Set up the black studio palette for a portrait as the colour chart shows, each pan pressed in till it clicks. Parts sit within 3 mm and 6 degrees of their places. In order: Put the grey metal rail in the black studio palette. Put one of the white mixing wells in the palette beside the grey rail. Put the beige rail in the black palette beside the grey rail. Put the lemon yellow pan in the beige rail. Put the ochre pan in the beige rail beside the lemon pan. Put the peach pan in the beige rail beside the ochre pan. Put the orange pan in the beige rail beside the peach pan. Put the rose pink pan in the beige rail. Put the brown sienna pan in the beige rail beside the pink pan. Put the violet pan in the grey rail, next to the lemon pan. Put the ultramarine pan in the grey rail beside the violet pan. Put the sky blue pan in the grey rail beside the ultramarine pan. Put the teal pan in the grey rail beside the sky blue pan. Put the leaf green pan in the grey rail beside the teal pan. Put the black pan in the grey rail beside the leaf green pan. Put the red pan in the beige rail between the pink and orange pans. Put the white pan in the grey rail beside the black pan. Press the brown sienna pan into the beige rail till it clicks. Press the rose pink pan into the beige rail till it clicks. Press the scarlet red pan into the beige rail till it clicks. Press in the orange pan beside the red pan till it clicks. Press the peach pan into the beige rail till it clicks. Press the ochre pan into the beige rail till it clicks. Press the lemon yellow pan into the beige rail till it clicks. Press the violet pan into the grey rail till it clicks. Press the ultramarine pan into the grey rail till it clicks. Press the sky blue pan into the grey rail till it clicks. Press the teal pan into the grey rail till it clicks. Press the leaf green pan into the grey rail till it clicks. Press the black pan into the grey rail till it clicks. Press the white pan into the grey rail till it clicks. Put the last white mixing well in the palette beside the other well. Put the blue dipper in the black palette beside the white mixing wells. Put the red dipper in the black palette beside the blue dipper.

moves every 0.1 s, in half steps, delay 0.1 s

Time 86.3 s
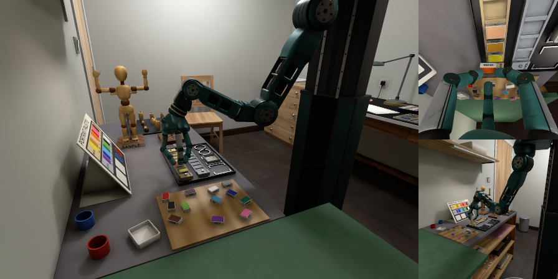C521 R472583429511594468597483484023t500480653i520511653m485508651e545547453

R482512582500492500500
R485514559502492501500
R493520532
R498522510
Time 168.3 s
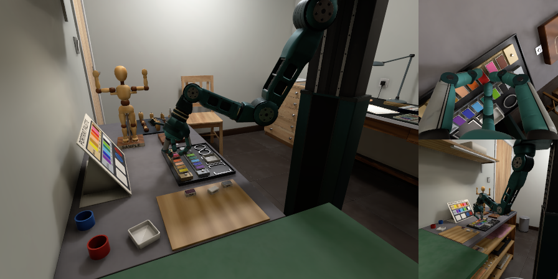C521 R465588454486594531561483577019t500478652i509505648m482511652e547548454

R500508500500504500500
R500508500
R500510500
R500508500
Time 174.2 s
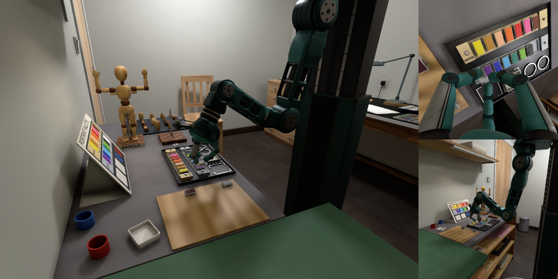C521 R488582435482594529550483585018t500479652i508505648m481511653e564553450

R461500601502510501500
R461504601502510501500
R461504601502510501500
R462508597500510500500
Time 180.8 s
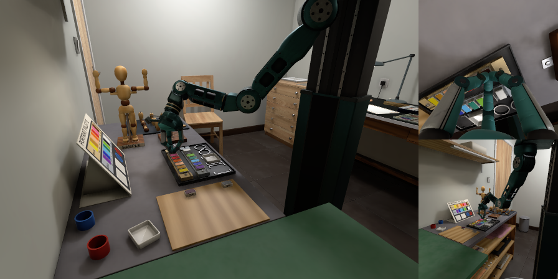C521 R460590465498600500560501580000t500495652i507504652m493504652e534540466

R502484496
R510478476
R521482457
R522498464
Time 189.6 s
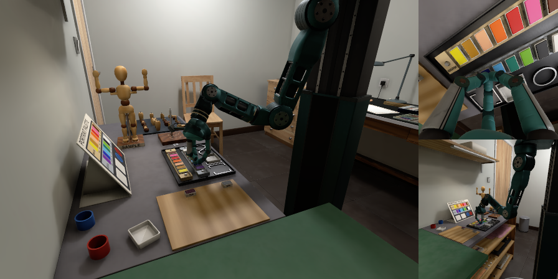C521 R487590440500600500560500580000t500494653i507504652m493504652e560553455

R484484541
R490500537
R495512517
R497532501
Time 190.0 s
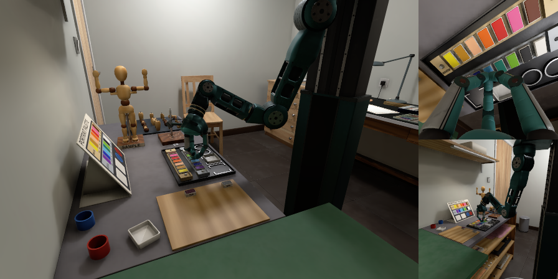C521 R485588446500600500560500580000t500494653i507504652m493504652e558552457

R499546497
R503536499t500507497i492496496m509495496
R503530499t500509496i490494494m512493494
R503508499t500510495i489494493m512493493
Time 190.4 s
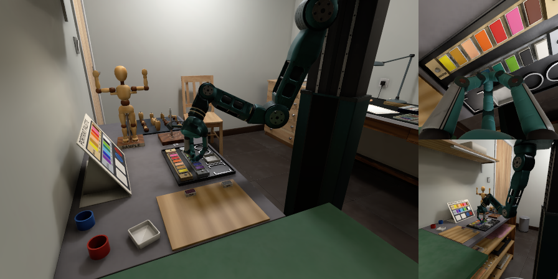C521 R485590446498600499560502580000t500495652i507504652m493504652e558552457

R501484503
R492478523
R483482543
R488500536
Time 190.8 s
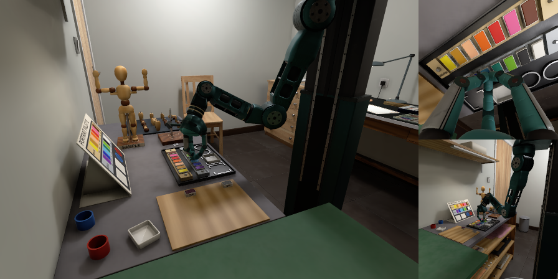C521 R484588448500600500560500580000t500494653i507504652m493504652e557552458

R494512515
R497532501
R499546497
R503538499
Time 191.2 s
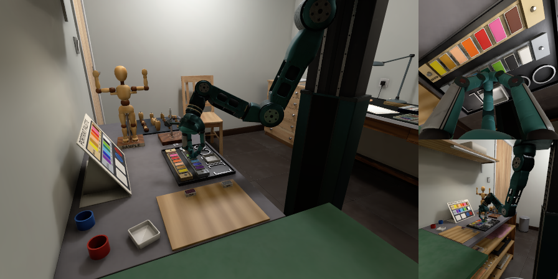C521 R482590452500600500560500580000t500495652i507504652m493504652e556551459

R503532499
R502506501
R500482504
R490478522
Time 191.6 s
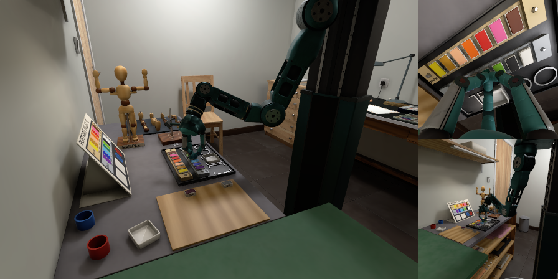C521 R482590452500600500560500580000t500494653i507504652m493504652e555551459

R484484541i489494494m512493493
R489498535
R495512515
R497532503
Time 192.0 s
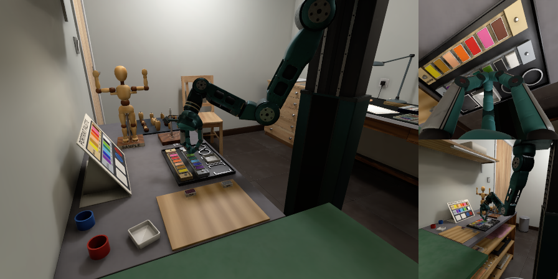C521 R480588458500600500560500580000t500494653i507504652m493504652e552550461

R498546499
R503538499t500508497i492496496m509495496
R503532499t500509496i490494494m512493494
R500508500t500510495i489494493m512493493
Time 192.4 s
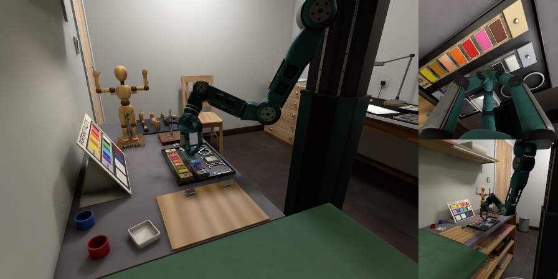C521 R480590458498600500560502580000t500495652i507504652m493504652e553550461

R498484504
R490478522
R484482541
R489498535
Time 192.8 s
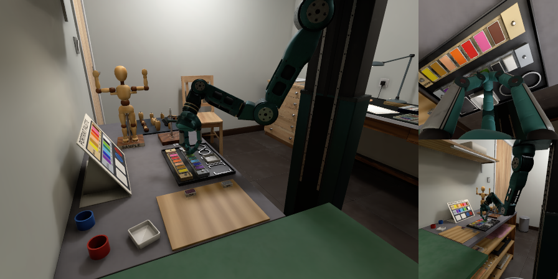C521 R478588461500600500560500580000t500494653i507504652m493504652e550549463

R495512515
R497534503
R498548499
R503538499
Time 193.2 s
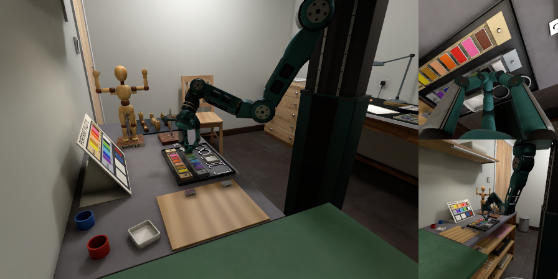C521 R477590465500600500560500580000t500495653i507504652m493504652e550549464

R502532501
R500508500
R498482504
R490478522
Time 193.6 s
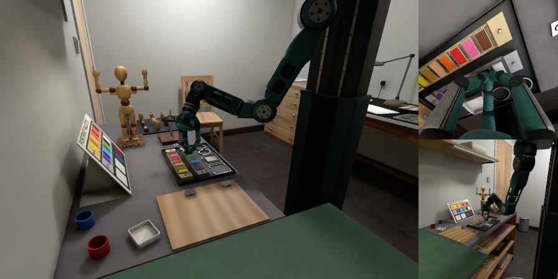C521 R477590465500600500560500580000t500494653i507504652m493504652e549549464

R484482541
R491500535
R495512517
R497534501
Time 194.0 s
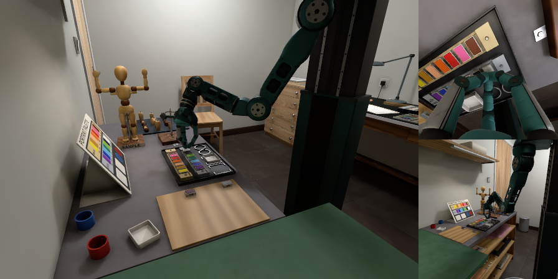C521 R475588471500600500560500580000t500494653i507504652m493504652e546547467

R498546499
R503538499
R503532499
R501508498
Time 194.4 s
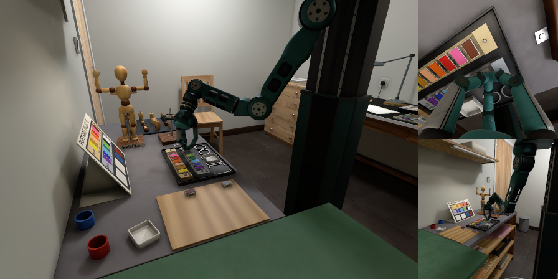C521 R474590471498600500560501580000t500495652i507504652m493504652e546547467

R501482498
R501478498
R503482499
hold
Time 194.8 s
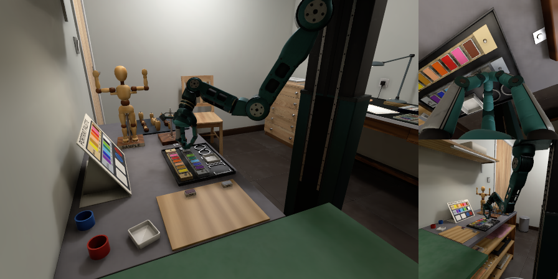C521 R474588471500600500560500580000t500494653i507504652m493504652e546547467

hold
hold
R497500501
Re497510501
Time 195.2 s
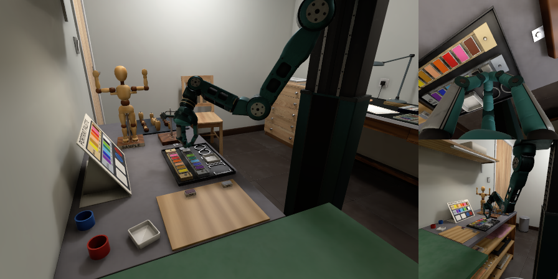C521 R474588471500600500560500580000t500494653i507504652m493504652e546547467

Rt500505498i496498498m505497498e495520502
Rt500504498e492530503
Re488532503
Ri496498498m505497497e488534503
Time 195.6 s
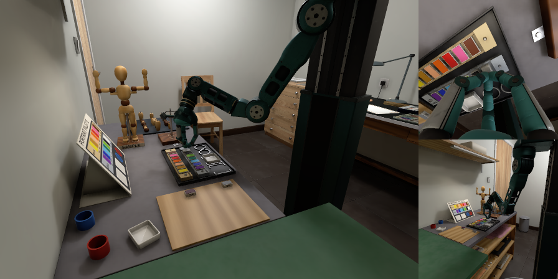C521 R475587471500600500560500580000t500494653i508504652m493504653e545552467

Re488532503
Re488530503
Re488528503
Rm504497497e488524503
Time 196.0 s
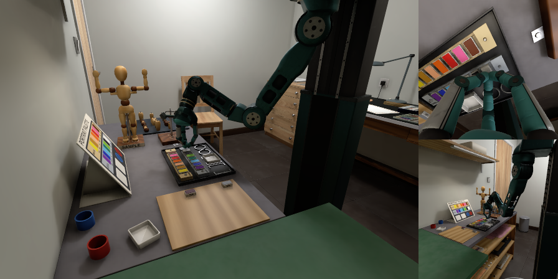C521 R474587471500600500560500580000t500493653i508504652m493504653e543557468

R500502500
Re496510500
Rt500504498
hold
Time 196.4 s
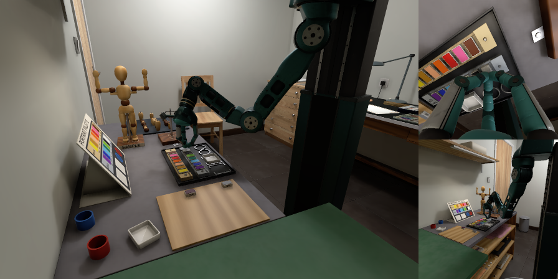C521 R474588471500600500560500580000t500494653i508504652m493504652e541561468

hold
hold
R495500472t500503498i497498498m504498498
R491500440502498501500t500495500i504502500m497502500
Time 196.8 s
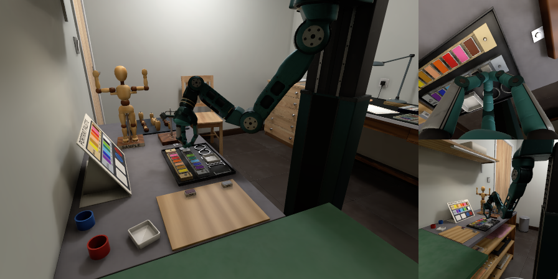C521 R474587471500600500560500580000t500493653i508504652m493504652e541561468

R487498409506496502500t500478500i517510501m482510501
R486498396507494503500t500470500i527516501m472516501
R485496389507492505500t500471499i524514500m475515500
R485496389508492506500
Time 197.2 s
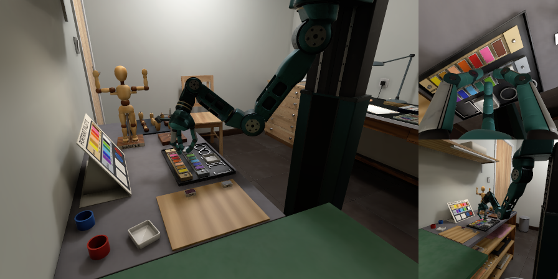C521 R472587455499600503558498581034t500474653i521512653m479512653e540561461

R484496391508492506500t500493499
R485498389508492506500m498501500
R485498389508490506500
R487498390510490507500t500501500
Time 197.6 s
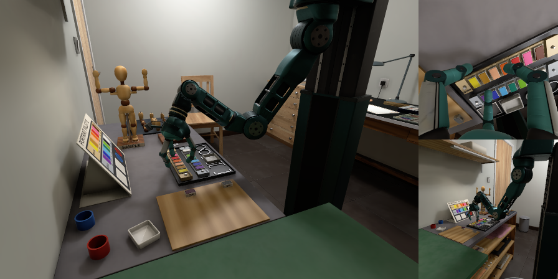C521 R468586430495599510553494585067t500458652i536521652m463521653e537559447

R485496389510490507500m501499499
R485496389510490507500
R485496389510488507500m501500500
R485496389509488508500
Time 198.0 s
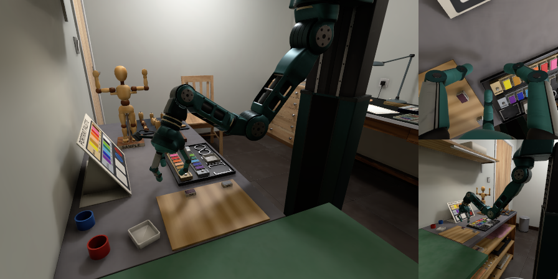C521 R465586407490598518547489588066t500459652i536521652m465520652e534554434

R485496389509488508500
R487496390509490508500
R487496390509490508500
R486498391509490510500
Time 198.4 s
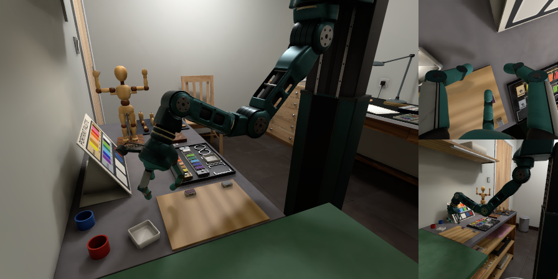C521 R462585385483596524541485590066t500459652i536521652m464521653e531545420

R486496396508490508500
R487496405506492507500
R490496428502494505500
R493500451501496503500
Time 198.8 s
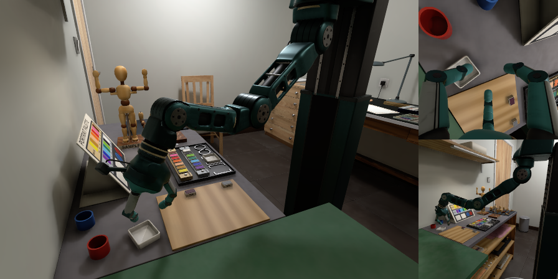C521 R459584366477593528536481591066t500459652i536521652m464521653e528534409

R497500477
hold
hold
hold
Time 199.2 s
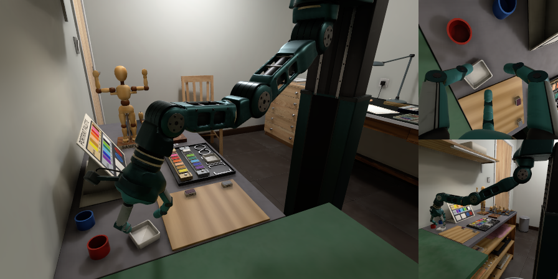C521 R458584360476593528535481592066t500459652i536521652m464521653e527527404

hold
hold
hold
R500514500
R500526500
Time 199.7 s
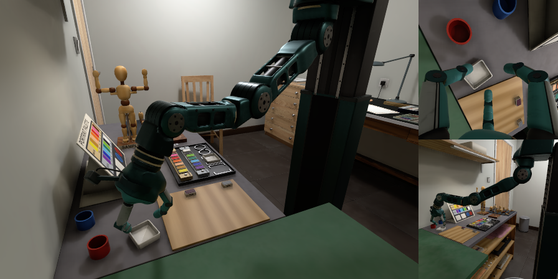C521 R458585360476593528535481592066t500459652i536521652m464521653e527527405

R500530500
R501524498t500502500i498499500m503498500
R500518500t500508500i493496500m505497500
R500512500t500510500i491495500
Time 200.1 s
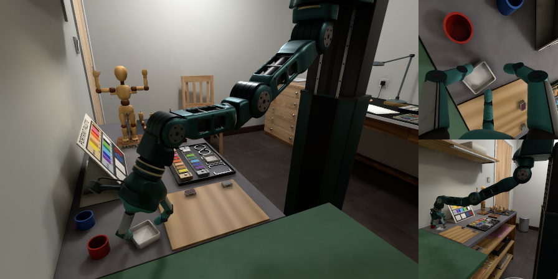C521 R458590360476593528535481592061t500461652i534520652m467519653e526526404

R500506500t500504500i496498500m505497500
Rt500503500i496498500m505497500
R500502500t500504499i495497498m507496498
Rt500509498i488493496m513493496
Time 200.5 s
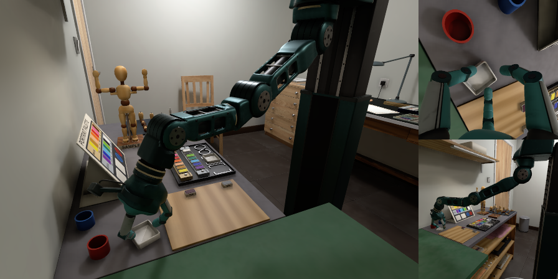C521 R458591360476593528535481592051t500466652i528516652m470518653e526526404

Rt500514496i485491494m518490493
hold
hold
Rt500513496i499500500m517490493
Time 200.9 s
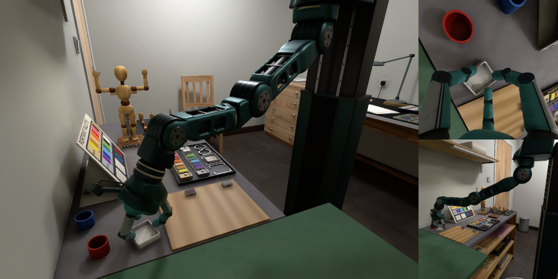C521 R458591360476593528535481592039t500467652i513507646m470518653e526526404

Rt500511496i503502501m515491494
Rt500510497i505503502m514492495
R500500500t500509498i505503503m512493496
R500486500500502500500t500510497i502501501m514492495
R501472503t500512496i498499499m516491494
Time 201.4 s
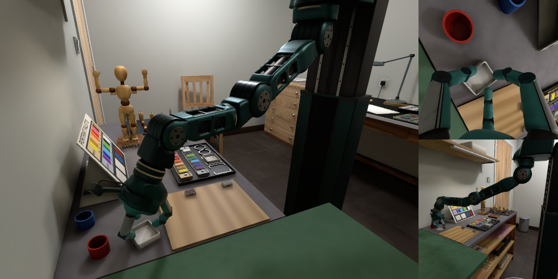C521 R458591360476593528535481592043t500467653i518510649m470517653e526527404

R510468517499504502500m515491494
R523474538500506500500t500511497i499499500m514492495
R539480565500508500500
R549480582502510501500
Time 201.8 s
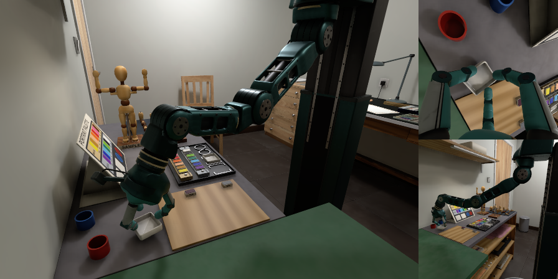C521 R461585365477593528538482591041t500467653i516509648m470517653e531538410

R556488592503510499500t500510497i502501501m513493496
R558490593501510498500t500508497i503502501m511493496
R561494596501512498500i504502501m510494496
R560494598503512499500t500507498m510494497
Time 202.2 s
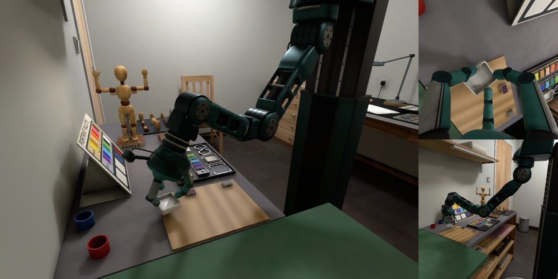C521 R473582383478593529544482588043t500467652i518510649m470517653e541553422

R558496597503510499500t500510497i499499499m513493495
R558498597503510499500t500513496i494497498m517490494
R559500595501510498500t500514495i494496497m517490493
R559502595501510498500
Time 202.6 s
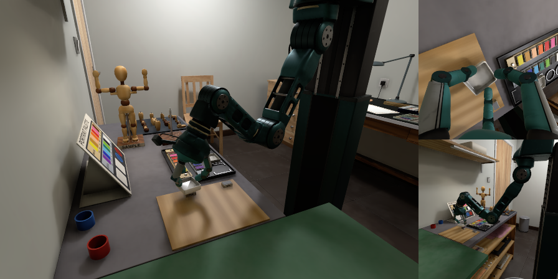C521 R483581400480593531549482585043t500466652i518510648m470517653e548561430

R559502595501510498500i499499499
R559504595503510499500t500513496i501500501m516491494
R557506595503510499500
R556508592503510499500t500512496i501501501
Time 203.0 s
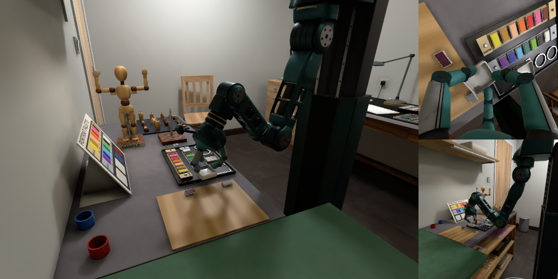C521 R497582422483593532555482581040t500467652i514508647m470517653e562569444

R546512579501510498500i501501500m515491494
R536514562501510498500t500511497i502501501m514492495
R521516537
R510518517502504501500
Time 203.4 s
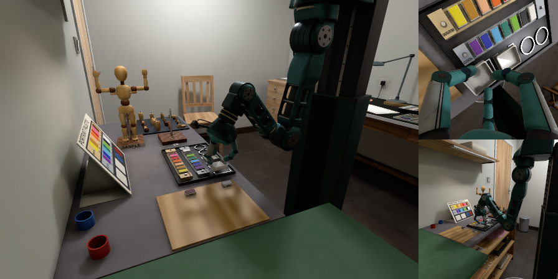C521 R506584437485593533561482577041t500466652i516509648m470517653e571571451

R503514503
hold
R500500500
Rt500510497i501501500m513493495
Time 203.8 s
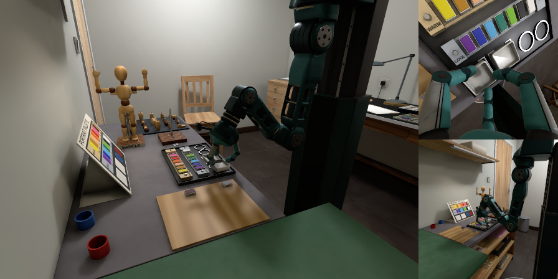C521 R507587438485593534562481577042t500466652i516509648m470517653e573572452

Rm512493496
hold
Rt500511497i499500500m514492495
Rt500512496i498499499m515491494
R500500500m516491494
R501502503493502501500m515491494
R500502504488504503500
R501502507487504505500
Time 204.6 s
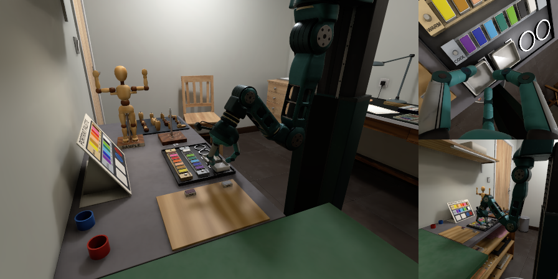C521 R507587438485594530563485576041t500466652i516509648m470517653e574572453

R502504505489500506500
R501506503492500503500
R502506501
R500504500500500500500
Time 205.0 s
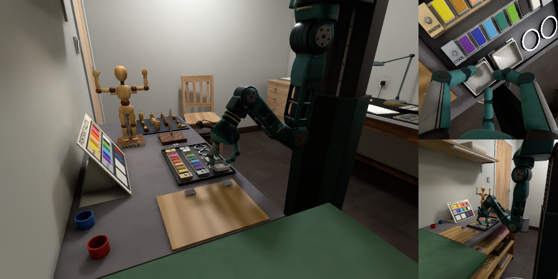C521 R507588439483595525564491577041t500466652i516509648m470517653e578572454

R501502503
R502500505
R503500508
R500502504503500499500
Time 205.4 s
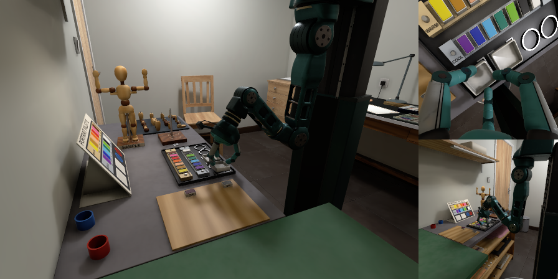C521 R508588440483595525563491577041t500466652i516509648m470517653e578572455

R500504500508500497500
R500506496513500495500t500514496i498499500m517490494
R498508495516500494500t500514495i498499499
R499508497511500494500
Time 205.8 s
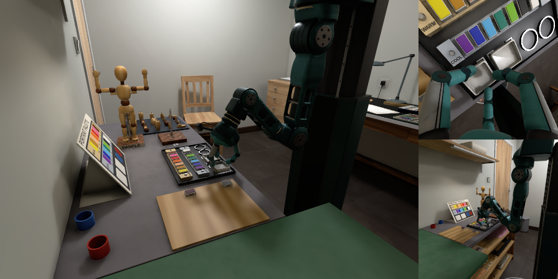C521 R507589439485593532563484576040t500466653i514508647m470517652e576572454

Rt500514496m516491494
R500502500t500510497i504502502m512493496
R499500497t500501499i514508504m503499498
R499498497t500494500i520512505m495503500
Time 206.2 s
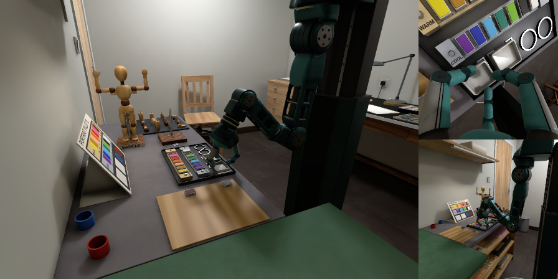C521 R507589439486593534563481576043t500466652i518511649m470517652e575572453

Rt500492500i517510504m494504500
R500496500
R500496500t500497500
hold
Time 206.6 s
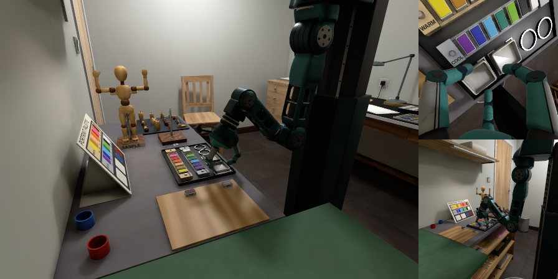C521 R507589439486593534563481576065t500458652i535520653m465520652e574572453

hold
hold
R500474500498500504500t500504500i496498500m504498500
R498446499499500506500
R486426496497500512500t500504500m504498500
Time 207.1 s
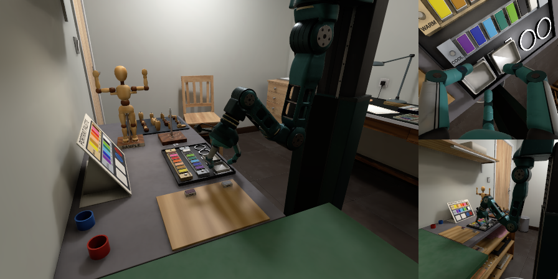C521 R507585439485593534563483576062t500460652i533519653m466520652e572572452

R473418492496500518500i496498499m503498499
R453420488496500518500t500506499i491495498m508495498
R435430485497500516500t500501500i498499500m502499500
R413444480498500510500i502501501m499501501
